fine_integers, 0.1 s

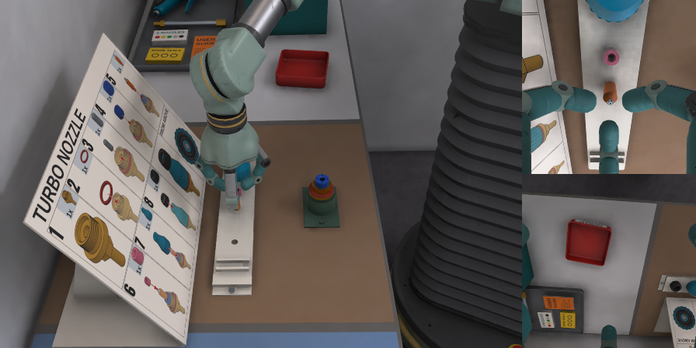R 446 81 1056, 0 0 -100, 0 100 0, 142, tips 0 -82 147, 71 41 147, -71 41 147. L 465 508 828, 0 0 -100, -53 -85 0, 26, tips 0 21 133, 18 -10 133, -18 -11 133. Base. Camera 79 1107 1526, 36 -64 -68, -89 -46 -4
44553,8131,105640,-26,-31385,19,14210,0,-8182,14668,7071,4081,14674,-7069,4079,14674,46548,50840,82807,30191,-8663,-76,2599,0,2127,13267,1796,-1042,13256,-1812,-1053,13267,0,0,0

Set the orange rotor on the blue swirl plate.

44567,8142,105672,-30,-31394,15,14210,0,-8180,14669,7068,4079,14675,-7068,4079,14675,46509,50815,82749,30209,-8671,-42,2631,0,2133,13321,1820,-1057,13271,-1842,-1060,13283,-2,-5,-2
